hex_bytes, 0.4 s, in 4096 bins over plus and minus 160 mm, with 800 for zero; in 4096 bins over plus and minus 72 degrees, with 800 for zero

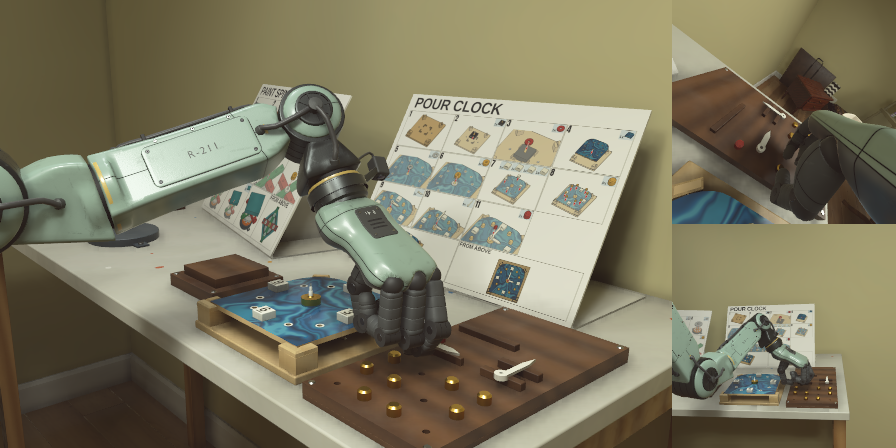R 62 314 699, 0 100 1, 64 1 -77, 7, tips 22 37 128, 24 76 131, 8 52 89, -13 49 79. Camera 1164, 0 24 97, 100 0 0

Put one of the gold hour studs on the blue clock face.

80380B874800800800EF8800800800800800800800800800800800800
